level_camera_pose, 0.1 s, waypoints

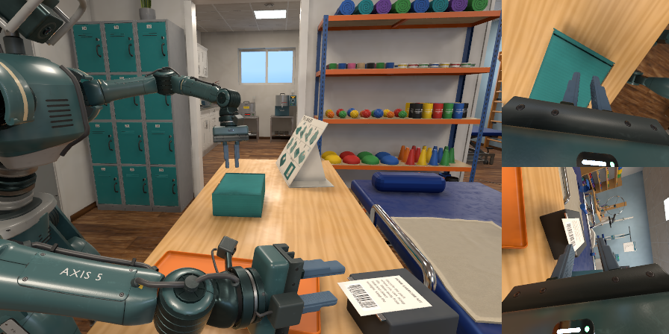R 111 265 365, 90 17 40, 17 -99 3, 40. L -62 225 917, 4 98 -21, -99 1 -17, 20. Base. Camera 386, 0 25 97, 100 1 0
R528566341590517540517401503040 L484556479504598479401501483020 B500500500

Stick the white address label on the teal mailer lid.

R529569342590517540517401503036 L484556479504598480401500483020
